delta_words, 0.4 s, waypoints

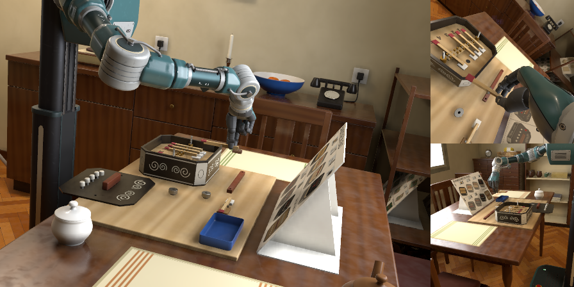R 99 392 1354, 0 100 -1, 16 1 99, 3, tips 15 39 124, 24 56 125, 6 57 125, -10 43 56, -22 42 51. Base. Camera 1321, 4 28 96, 99 -13 0

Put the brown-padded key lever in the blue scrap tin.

R left 1 tipaway 0 close 3t502518492i498490496m499491496r500500500l501499500 B540468517
